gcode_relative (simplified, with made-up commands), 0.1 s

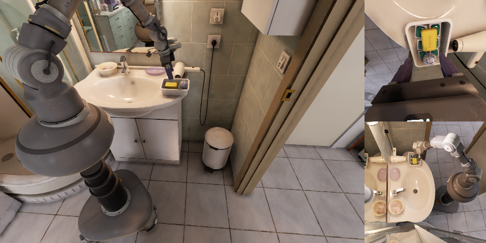R 586 68 136, 23 -7 -97, 63 77 9, 69. Camera 58 -645 583, 47 55 -69, 76 -66 0

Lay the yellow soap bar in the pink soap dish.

G91 G1 X2.4 Y3.5 Z-8.2 A0.1 B-0.4 C-0.8 S69.0
